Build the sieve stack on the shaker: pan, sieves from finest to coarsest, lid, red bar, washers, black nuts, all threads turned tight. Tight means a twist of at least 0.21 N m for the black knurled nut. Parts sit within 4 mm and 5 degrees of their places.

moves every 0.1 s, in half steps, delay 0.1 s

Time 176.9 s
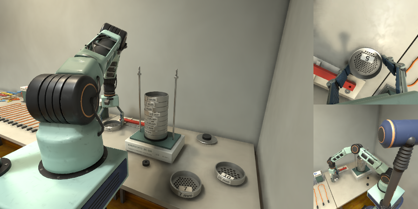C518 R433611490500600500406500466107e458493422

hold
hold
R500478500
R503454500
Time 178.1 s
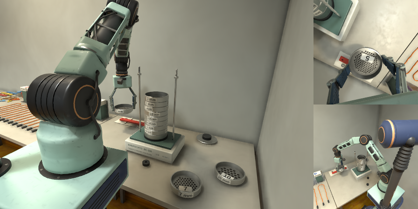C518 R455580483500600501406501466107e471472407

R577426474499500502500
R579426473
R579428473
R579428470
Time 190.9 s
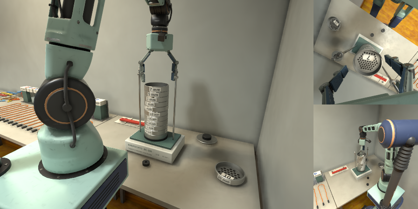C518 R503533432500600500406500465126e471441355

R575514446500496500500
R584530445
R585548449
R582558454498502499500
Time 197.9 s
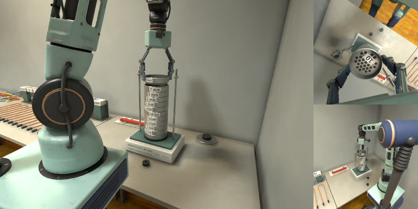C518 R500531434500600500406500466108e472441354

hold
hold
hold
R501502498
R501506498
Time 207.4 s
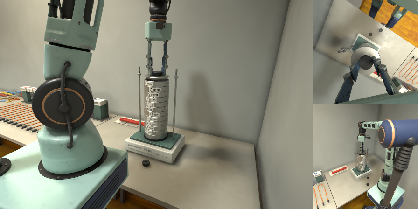C518 R500523434500600500406500466047e471441353

R500502500
R500508500
R500516500
R500520500
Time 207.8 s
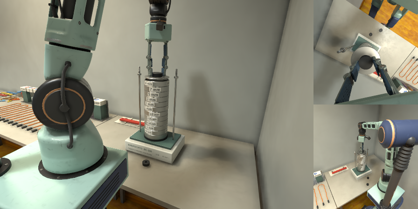C518 R500525434500600500406500466047e471441353

R500512500
hold
hold
R500502500500500500518
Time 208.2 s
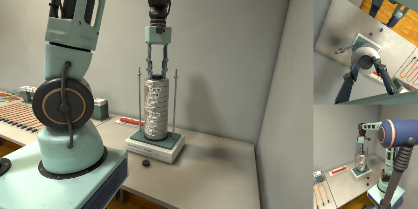C518 R500527434500600500406500466047e471441354

hold
hold
hold
hold
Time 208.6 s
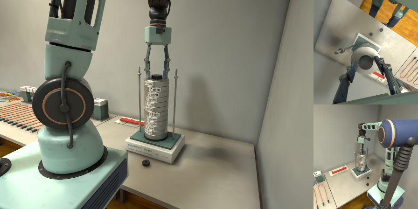C518 R500527434500600500406500466065e471441354

hold
R500488500
R500470500
R499466510500506500500
R498474533500516500500
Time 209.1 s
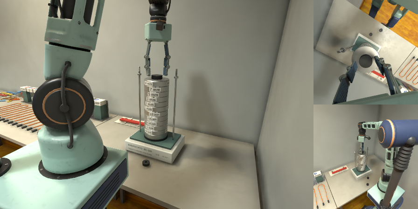C518 R500523435500600500406500466065e471441353

R495490559499528502490
R489508583499544502500
R482528592498556499500
R473550590498564499500
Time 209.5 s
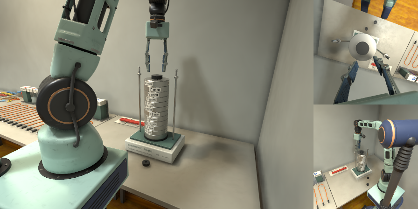C518 R499522449500600500400500492055e478445362

R466566576500568500500
R461578567501570498500e507532559
R458582561501568498500
R458584559503568500500
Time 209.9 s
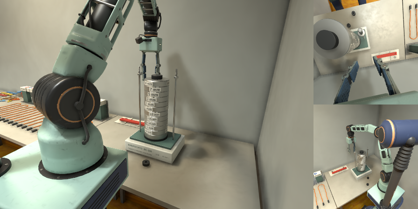C518 R491537466500600499409501542055e482453379

R458584556503568500500
R456584554501568498500
R456586557501568498500
R458586556501568498500
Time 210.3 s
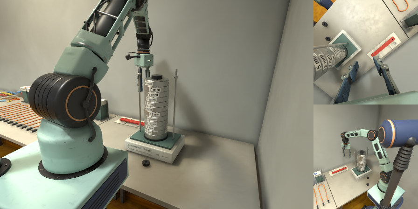C518 R481555478500600499442501582055e480462393

R457584553503568500500
R457584553503566500500
R457586553501566498500
R458588556501566498500e470570556
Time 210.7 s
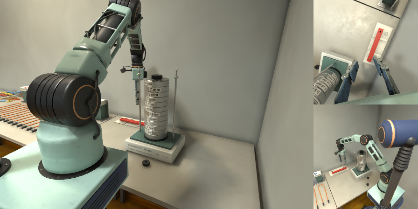C518 R472574490500600499490501600055e473473407

R460586553503564500500
R464586548503558500500
R470582538503546500500
R483568520503526500500
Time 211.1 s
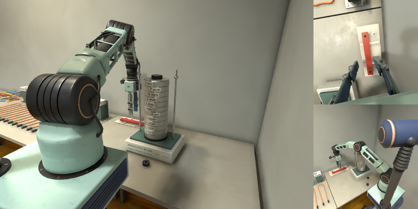C518 R464593502500600499535501594055e466490420

R496546507503510500500
R499524504
R499510502
R500500500500500500500
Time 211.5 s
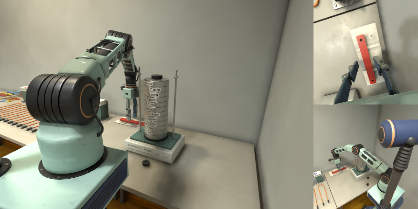C518 R462602504500600500543500590055e463498423

hold
hold
hold
R503512503
R505524504
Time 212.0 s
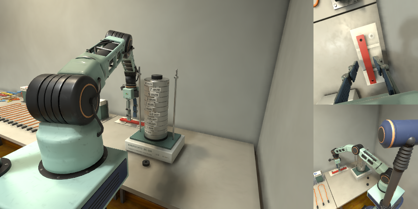C518 R462602503500600500543500590055e463498423

R503528503
R502522501
R500514500
hold
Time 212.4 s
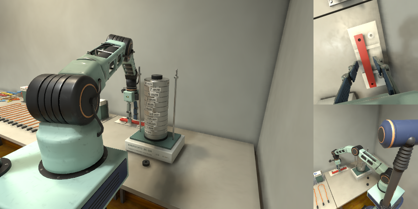C518 R463607504500600500543500590055e463502424

hold
R500498500500500500460
hold
hold
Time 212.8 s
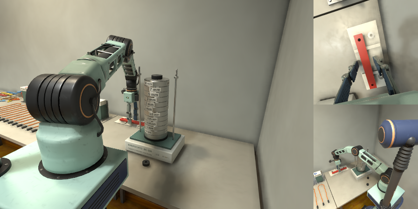C518 R463608504500600500543500590053e463502425

hold
hold
hold
hold
